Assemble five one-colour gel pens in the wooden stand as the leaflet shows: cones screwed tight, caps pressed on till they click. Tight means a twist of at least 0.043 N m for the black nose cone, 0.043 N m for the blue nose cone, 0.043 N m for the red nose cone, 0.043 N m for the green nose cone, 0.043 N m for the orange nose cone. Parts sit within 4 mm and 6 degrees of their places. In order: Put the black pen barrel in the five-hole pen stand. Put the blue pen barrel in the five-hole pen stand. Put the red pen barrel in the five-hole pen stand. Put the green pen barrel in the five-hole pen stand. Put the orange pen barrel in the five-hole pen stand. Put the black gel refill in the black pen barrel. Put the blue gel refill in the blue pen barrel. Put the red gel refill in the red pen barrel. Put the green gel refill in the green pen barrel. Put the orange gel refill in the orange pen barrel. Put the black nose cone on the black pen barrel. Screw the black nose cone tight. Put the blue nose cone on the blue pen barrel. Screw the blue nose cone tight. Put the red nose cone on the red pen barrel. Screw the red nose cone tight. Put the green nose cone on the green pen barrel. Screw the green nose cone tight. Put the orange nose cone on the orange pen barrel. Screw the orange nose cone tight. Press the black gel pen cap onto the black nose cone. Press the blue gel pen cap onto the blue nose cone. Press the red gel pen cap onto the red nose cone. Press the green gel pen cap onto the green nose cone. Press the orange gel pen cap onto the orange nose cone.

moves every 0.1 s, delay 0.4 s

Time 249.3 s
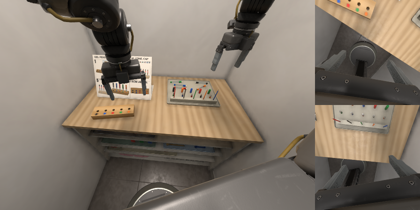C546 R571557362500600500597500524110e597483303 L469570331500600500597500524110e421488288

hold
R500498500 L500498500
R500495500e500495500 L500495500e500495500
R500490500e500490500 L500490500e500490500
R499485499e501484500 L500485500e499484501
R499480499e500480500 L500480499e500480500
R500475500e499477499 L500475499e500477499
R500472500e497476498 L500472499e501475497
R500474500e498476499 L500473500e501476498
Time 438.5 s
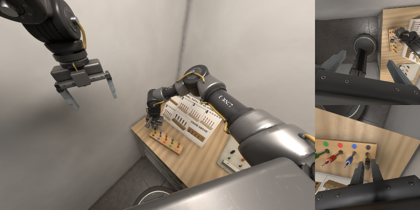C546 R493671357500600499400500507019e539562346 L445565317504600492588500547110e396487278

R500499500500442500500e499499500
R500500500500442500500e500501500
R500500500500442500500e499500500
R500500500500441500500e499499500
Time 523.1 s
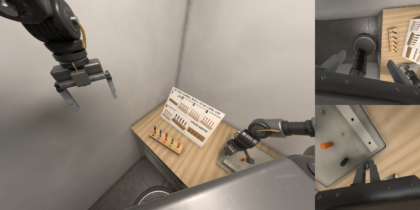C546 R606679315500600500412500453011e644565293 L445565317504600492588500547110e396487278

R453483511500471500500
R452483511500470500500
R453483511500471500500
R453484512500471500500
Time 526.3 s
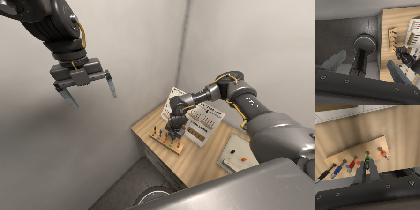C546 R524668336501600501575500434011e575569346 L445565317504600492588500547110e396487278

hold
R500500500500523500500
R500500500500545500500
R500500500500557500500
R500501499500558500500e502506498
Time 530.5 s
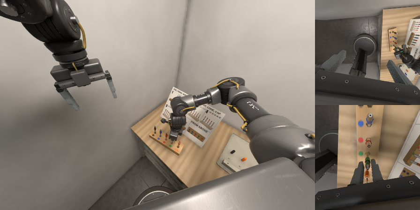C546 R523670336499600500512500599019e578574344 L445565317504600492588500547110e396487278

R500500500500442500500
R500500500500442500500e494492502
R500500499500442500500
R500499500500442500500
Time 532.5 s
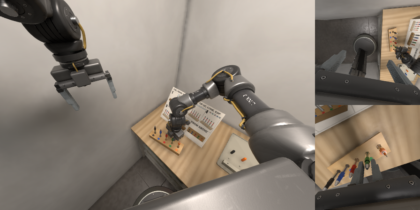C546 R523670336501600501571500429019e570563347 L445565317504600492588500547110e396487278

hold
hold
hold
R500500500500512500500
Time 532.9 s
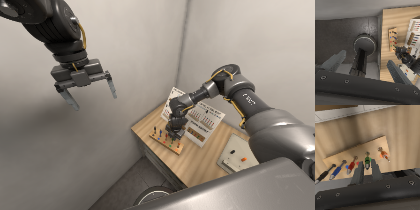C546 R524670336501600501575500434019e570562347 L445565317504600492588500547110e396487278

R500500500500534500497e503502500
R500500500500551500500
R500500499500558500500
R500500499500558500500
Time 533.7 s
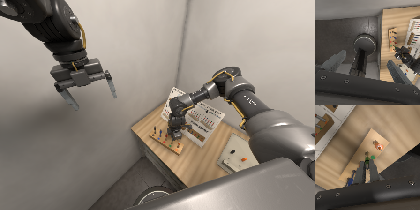C546 R524670336501600500514500401011e571565347 L445565317504600492588500547110e396487278

R500500499500559500500
R500500499500558500500e504507498
R500500499500559500500
R500500499500559500500
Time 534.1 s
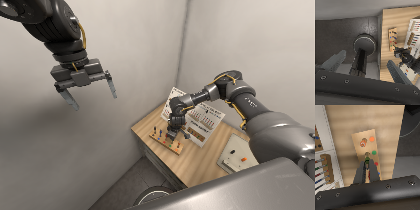C546 R524670336501600499430500429011e574569345 L445565317504600492588500547110e396487278

R500500500500559500500
R500500500500558500500e504506498
R500500500500558500500
R500501499500558500500
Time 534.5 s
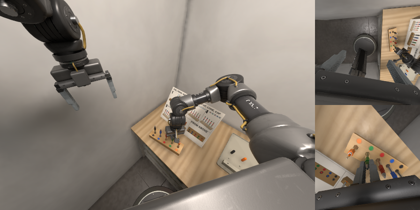C546 R524670336500600499400500503011e577572344 L445565317504600492588500547110e396487278

R500501499499558500500
R500501500499559500500e502505498
R500500500500558500500e498494502
R499500500500559500500
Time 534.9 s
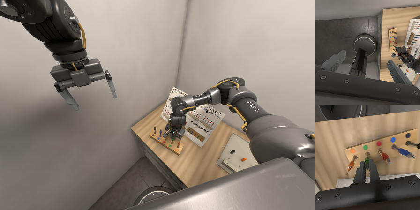C546 R523670336499600500434500575011e578576343 L445565317504600492588500547110e396487278

R499500500500558500500
R500500500500558500500e499501500
R500500500500558500500e497495502
R500500499500546500500
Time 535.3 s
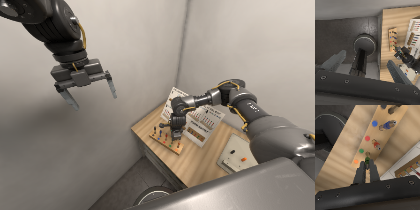C546 R523670336499600500510500599011e579576343 L445565317504600492588500547110e396487278

R500500500500524500500
hold
R500500500
hold
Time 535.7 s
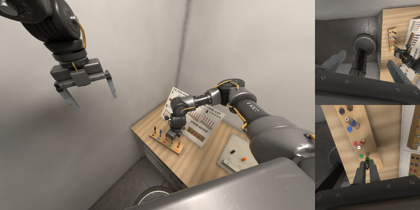C546 R523670336499600501572500570011e578576343 L445565317504600492588500547110e396487278

R500500500499500500508
hold
R500500500500500500500
hold
R500500499500496500500
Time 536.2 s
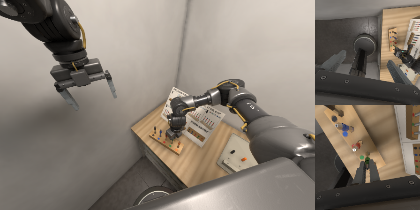C546 R523670336500600501580500560011e578576343 L445565317504600492588500547110e396487278

R500500499500477500500
R500500500500457500500e498493502
R500499500500445500500
R500499500500442500500
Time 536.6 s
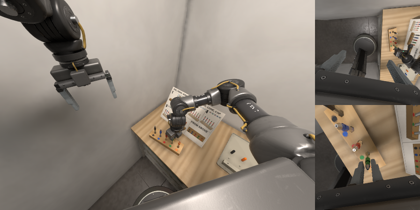C546 R523670336500600501580500561019e578576343 L445565317504600492588500547110e396487278

R500500499500442500500e497490503
R500500500500441500500
R500500500500442500500
R500500500500442500500
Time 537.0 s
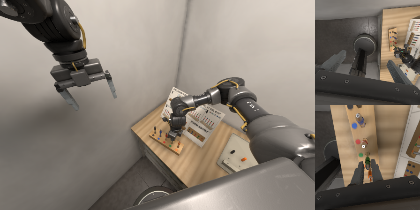C546 R523670336499600500532500595019e577574344 L445565317504600492588500547110e396487278

R500500500500441500500e495490503
R500500499500442500500
R500499500500442500500
R500499500500442500500
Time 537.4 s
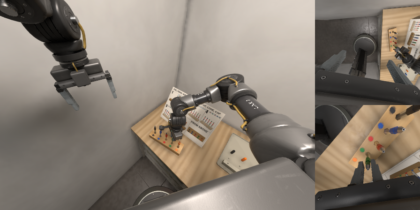C546 R523670336499600500452500588019e576570345 L445565317504600492588500547110e396487278

R500500500500441500500e492491502
R500500500500441500500
R500500500500442500500
R500500500500443500500
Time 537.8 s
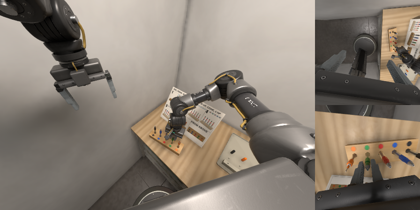C546 R523670335500600499406500535019e574567346 L445565317504600492588500547110e396487278

R500499500500442500500e497496501
R501500500500442500500
R501500500500442500500
R500500500500442500500e501504499
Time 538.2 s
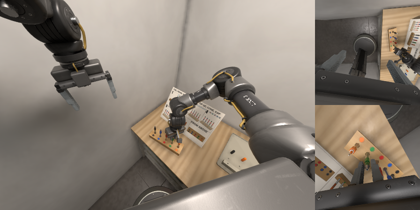C546 R524670336501600499416500446019e570564347 L445565317504600492588500547110e396487278

R500500500499442500500
R500500500499443500500
R500500500500441500500e500500500
R500499500500445500500
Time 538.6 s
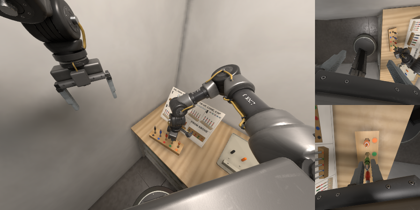C546 R524670336501600500482500402019e570563347 L445565317504600492588500547110e396487278

R500500500500465500500e502504499
hold
hold
R500500500500500500489
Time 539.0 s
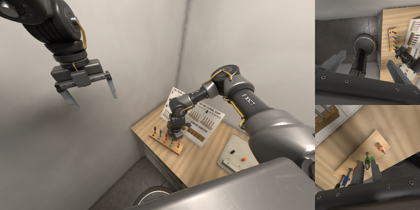C546 R524670336501600500559500419019e570563347 L445565317504600492588500547110e396487278

hold
hold
hold
R500500500500504500500
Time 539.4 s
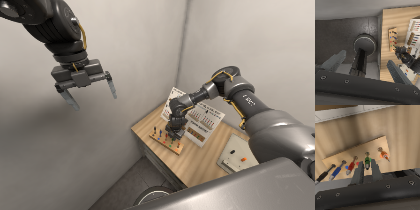C546 R523671336501600501575500434019e570564347 L445566317504600492588500547110e396487278

R500500500500523500500
R500500500500544500500
R500500499500556500500
R500500499500558500500e506506499
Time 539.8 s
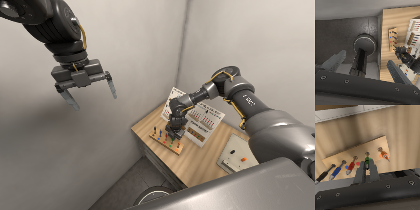C546 R523670336501600501574500433011e570564347 L445566317504600492588500547110e396487278

R501500499500557500500
R500500499500558500500
R500500499500558500500
R500500499500559500500
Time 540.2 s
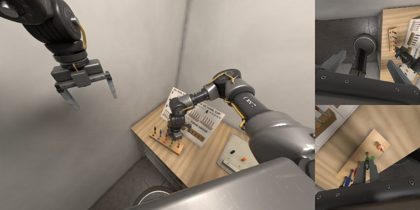C546 R523670336501600500514500401011e572567346 L445565317504600492588500547110e396487278

R500500499500559500500e504507498
R500500499500559500500
R500500499500558499500
R500500500499557500500
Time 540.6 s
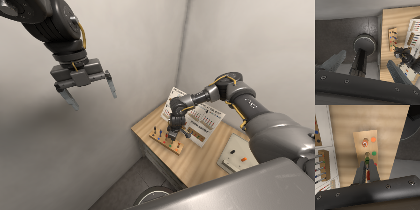C546 R524670336501600499446500416011e574570345 L445565317504600492588500547110e396487278

R500500500499558500500
R500500499500558500500e504506498
R500500499500559500500
R499500499500558500500
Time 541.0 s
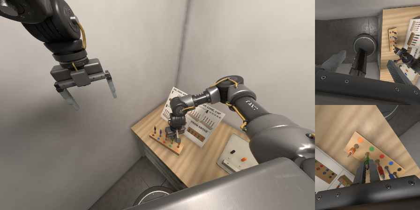C546 R524670336500600499400500493011e577574344 L445565317504600492588500547110e396487278

R499500499499559500500e502505498
R499500500499558500500e498496501
R500500500500559500500
R500500500500558500500
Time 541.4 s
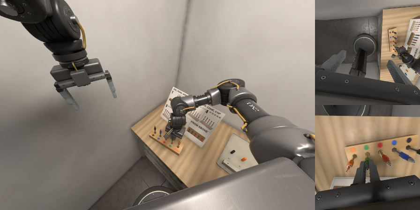C546 R523670336499600500427500568011e579577343 L445565317504600492588500547110e396487278

R500500500500559500500e500500500
R500500500500557500500e498495502
R500500500500557500500
R500500499500555500500e501504499
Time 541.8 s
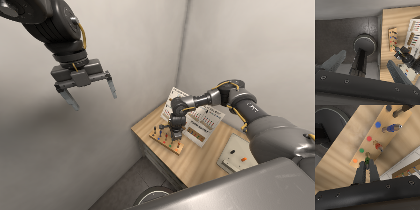C546 R523670336499600500500500600011e579578343 L445565317504600492588500547110e396487278

R500500500500536500500
R500500500500514500500
hold
hold
